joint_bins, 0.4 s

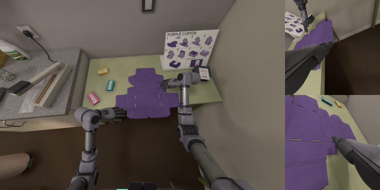R joints 31 3 80 25 -95 -49, 574 -237 812, -12 -13 -98, 58 79 -18, 28, tips 56 104 74, 30 143 97, 5 151 105, -20 145 97, -44 120 89. L joints -7 10 129 38 -105 -48, 340 224 806, -8 10 -99, -39 91 12, 30, tips 56 -104 74, 30 -143 97, 5 -153 102, -20 -145 98, -44 -120 88. Torso joints 421. Base. Head 0 66. Camera 220 0 1511, 41 0 -91, 0 -100 0

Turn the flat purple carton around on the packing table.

113 140 150 143 124 136 76 128 128 128 128 128 128 128 128 128 128 128 128 128 128 128 155 121 99 121 134 132 78 128 128 128 128 128 128 128 128 128 128 128 128 128 128 128 128 128 128 128 128 128
